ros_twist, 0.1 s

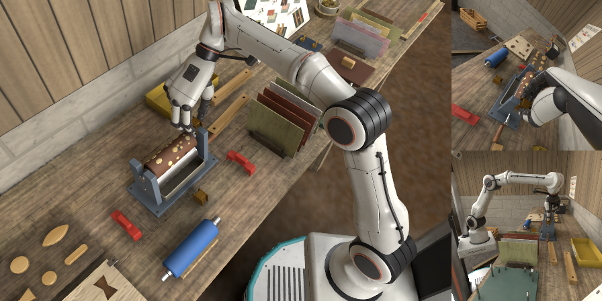R 555 -318 173, -1 0 -100, 57 82 -1, 21, tips 22 46 176, 34 88 177, 10 88 178, -14 58 84, -30 58 75. Base. Camera 449 299 915, 1 -58 -82, -99 -9 5

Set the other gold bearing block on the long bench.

twist: {linear: {x: -0.008, y: 0.010, z: 0.145}, angular: {x: 0.00, y: 0.00, z: 0.00}}
gripper: {position: 0.006}
thumb: {thumb_x: 0.000, thumb_y: 0.000, thumb_z: 0.000}
index: {index_x: 0.000, index_y: 0.000, index_z: 0.000}
middle: {middle_x: 0.000, middle_y: 0.000, middle_z: 0.000}
ring: {ring_x: -0.005, ring_y: 0.003, ring_z: -0.012}
little: {little_x: -0.003, little_y: 0.004, little_z: -0.010}
cmd_vel: {linear: {x: 0.000, y: 0.000}, angular: {z: 0.00}}
